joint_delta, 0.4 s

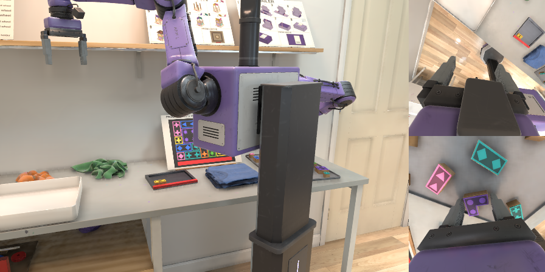R joints 97 118 46 122 46 71 76, 241 -481 28, 0 0 -100, -99 -10 0, 60. L joints 159 -16 -48 84 63 -114 -6, 442 408 539, 0 0 -100, 0 -100 0, 94. Torso joints 831. Base. Camera -539 753 526, 70 -67 -23, -69 -72 0

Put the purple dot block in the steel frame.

R500500500500500500500494 B500500500
